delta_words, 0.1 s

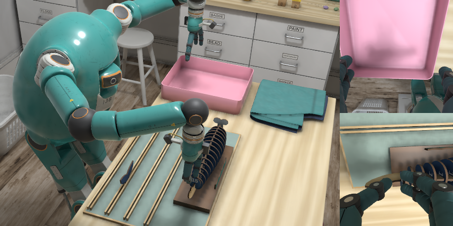R 96 927 1036, 2 100 7, 32 -8 95, 12, tips 0 -15 146, 12 14 147, -12 14 146. L 128 873 1728, 1 100 0, -34 0 -94, 126, tips 0 75 145, 12 -74 147, -12 -74 147. Base. Camera 1062, 2 57 82, 100 -4 0

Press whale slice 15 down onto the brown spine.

R down 7 tipaway 0 open 1t500500500i500500500m500500501 L right 0 B500500500
